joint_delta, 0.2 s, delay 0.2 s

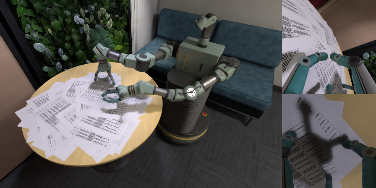R joints 98 0 85 79 37 117 -76, 458 -525 17, -11 -4 -99, -71 70 5, 129, tips 0 -87 145, 37 22 147, -75 43 144. L joints 76 -20 -66 50 -160 33 23, 665 -345 86, 64 -74 -21, 13 -16 98, 63, tips 0 12 147, 10 -6 147, -83 -48 140. Torso joints 79. Camera 1109 197 761, -60 -39 -70, -55 84 1

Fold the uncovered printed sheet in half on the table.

R497502501494497502504499t500500500i500500500m501500500 L463472534427512441521501t500500501i500499500m500500500
